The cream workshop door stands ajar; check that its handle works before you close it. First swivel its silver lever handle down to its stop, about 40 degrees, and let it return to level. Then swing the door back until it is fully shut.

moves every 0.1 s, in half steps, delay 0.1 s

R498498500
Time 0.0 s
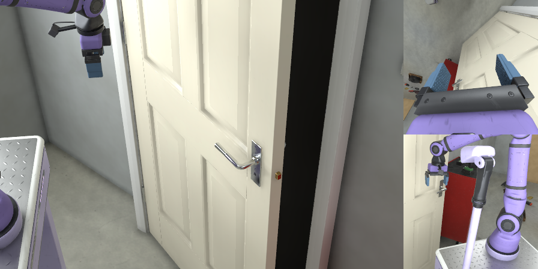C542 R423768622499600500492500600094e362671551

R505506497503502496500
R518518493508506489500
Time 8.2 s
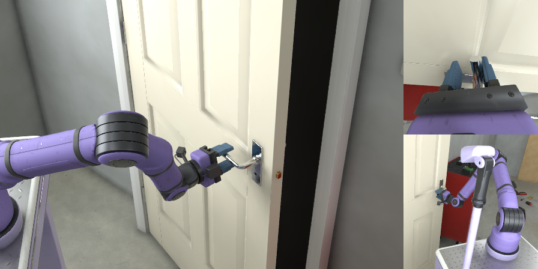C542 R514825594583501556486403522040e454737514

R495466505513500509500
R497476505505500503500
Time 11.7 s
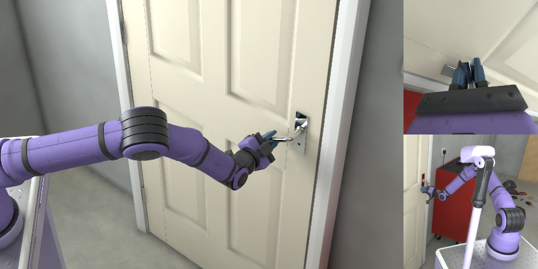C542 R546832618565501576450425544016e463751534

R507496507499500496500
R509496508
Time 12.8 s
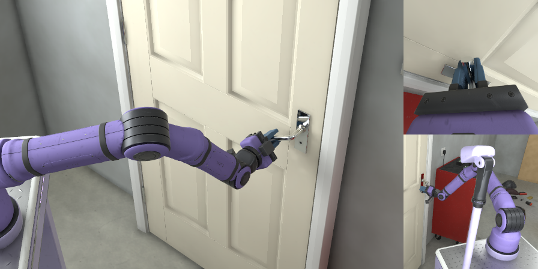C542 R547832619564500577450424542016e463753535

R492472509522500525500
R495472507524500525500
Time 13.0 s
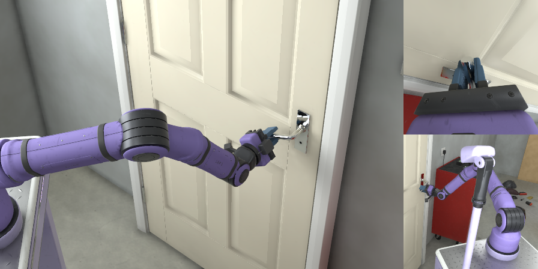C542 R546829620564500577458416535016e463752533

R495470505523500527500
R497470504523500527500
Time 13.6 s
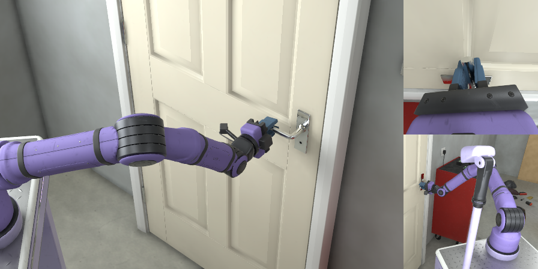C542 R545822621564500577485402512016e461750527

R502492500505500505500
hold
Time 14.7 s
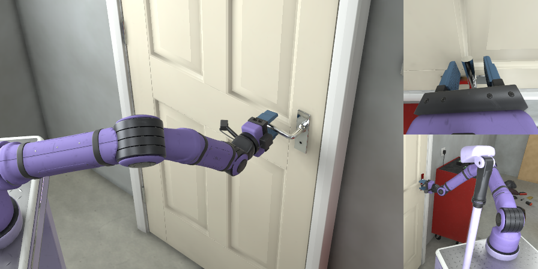C542 R545820621564500577489401510060e461749525

R498498500500500500526
hold
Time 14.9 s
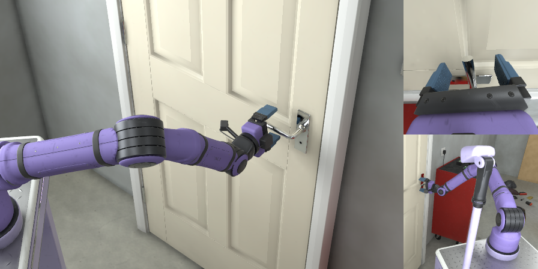C542 R545821621564500577489401509094e461749525

hold
R491498494
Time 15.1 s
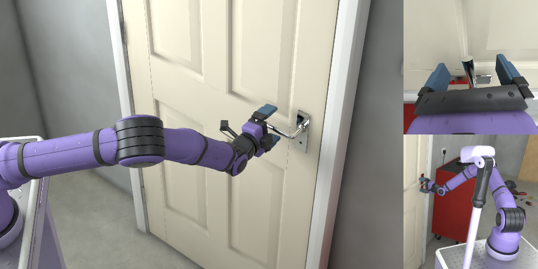C542 R545820621564500577489401510094e461749525

R483498484
R468496465
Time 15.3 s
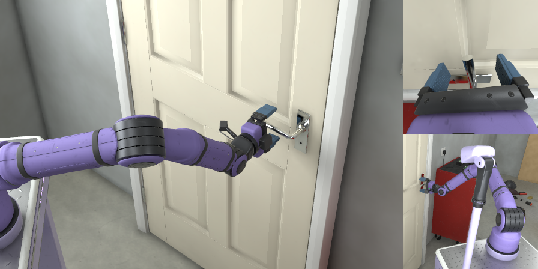C542 R544821620564500577489401510094e461749525

R452496446
R440498433
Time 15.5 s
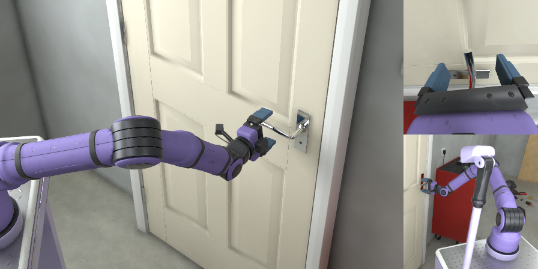C542 R541820616564500577489401510094e460747522

R435500426
R442498433
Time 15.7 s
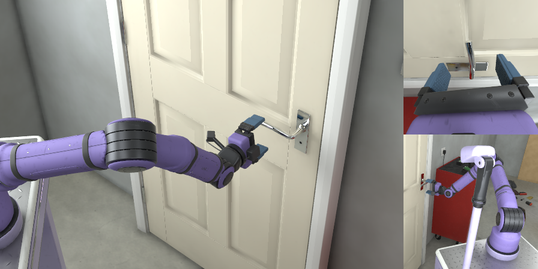C542 R534820608564500576489401510094e457744516

R453498450
R472496474
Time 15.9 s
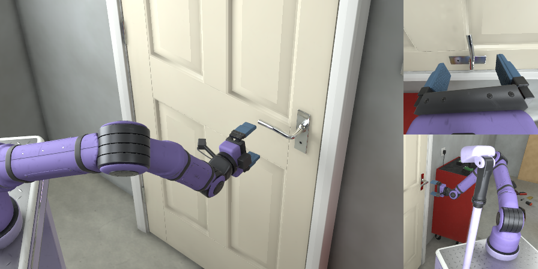C542 R528820601564500576489401510094e454741510

R490498490
hold
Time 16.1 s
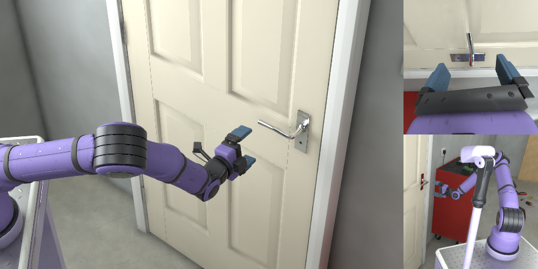C542 R526820598564500577489401509094e453739508

R498498502
hold
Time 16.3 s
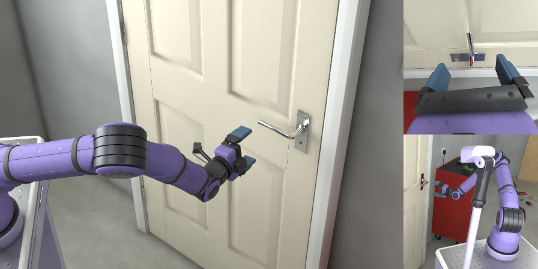C542 R526820598564500577489401509094e453739507

hold
hold
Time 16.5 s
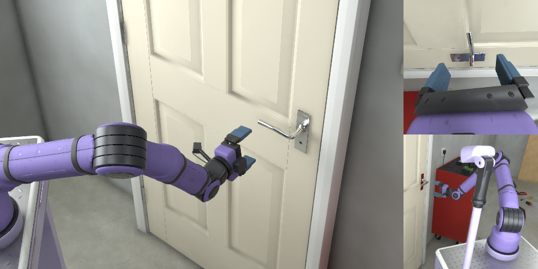C542 R526820598564500577489401509094e453739507

hold
hold
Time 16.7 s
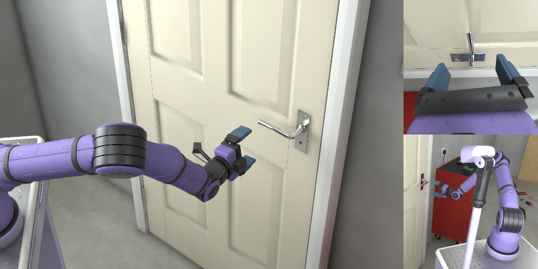C542 R526820598564500577489401509094e453739507

hold
hold
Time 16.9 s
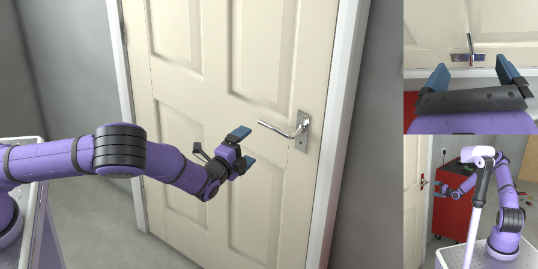C542 R526820598564500577489401509094e453739507

done
